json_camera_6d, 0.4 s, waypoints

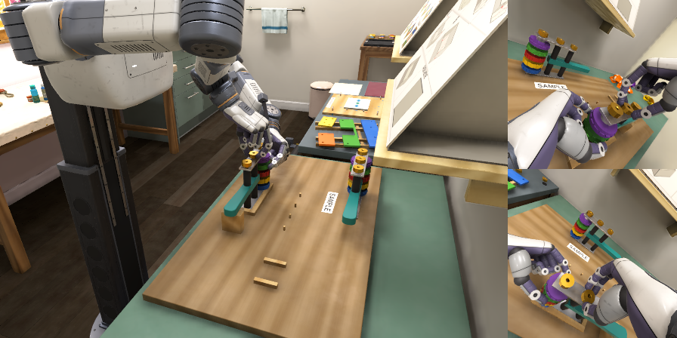R 0 -44 959, 1 88 47, 95 14 -29, 18, tips 14 29 124, 23 63 125, 7 62 125, -10 42 57, -22 41 52. L 24 -18 1033, -54 67 -52, -82 -26 51, 32, tips 15 -14 124, 16 -77 126, 6 -45 63, -10 -43 56, -22 -42 51. Base. Camera 567, -1 -89 -46
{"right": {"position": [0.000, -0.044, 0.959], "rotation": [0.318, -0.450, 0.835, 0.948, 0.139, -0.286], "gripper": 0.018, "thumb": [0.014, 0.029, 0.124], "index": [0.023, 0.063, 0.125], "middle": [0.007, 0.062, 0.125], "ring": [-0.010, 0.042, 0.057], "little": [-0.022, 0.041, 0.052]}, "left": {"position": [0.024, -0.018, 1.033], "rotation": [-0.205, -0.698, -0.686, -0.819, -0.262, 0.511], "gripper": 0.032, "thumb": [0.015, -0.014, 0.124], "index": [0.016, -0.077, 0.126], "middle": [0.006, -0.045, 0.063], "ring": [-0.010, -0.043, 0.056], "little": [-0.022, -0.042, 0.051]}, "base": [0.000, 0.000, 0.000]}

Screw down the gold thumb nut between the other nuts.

{"right": {"position": [0.000, -0.045, 0.961], "rotation": [0.761, -0.306, 0.572, 0.649, 0.349, -0.676], "gripper": 0.004, "thumb": [0.017, 0.037, 0.122], "index": [0.023, 0.060, 0.125], "middle": [0.006, 0.060, 0.124], "ring": [-0.010, 0.043, 0.057], "little": [-0.021, 0.041, 0.052]}, "left": {"position": [0.024, -0.018, 1.033], "rotation": [-0.207, -0.697, -0.686, -0.819, -0.261, 0.512], "gripper": 0.017, "thumb": [0.015, -0.030, 0.122], "index": [0.016, -0.062, 0.123], "middle": [0.006, -0.045, 0.063], "ring": [-0.010, -0.043, 0.056], "little": [-0.021, -0.042, 0.052]}, "base": [0.000, 0.000, 0.000]}
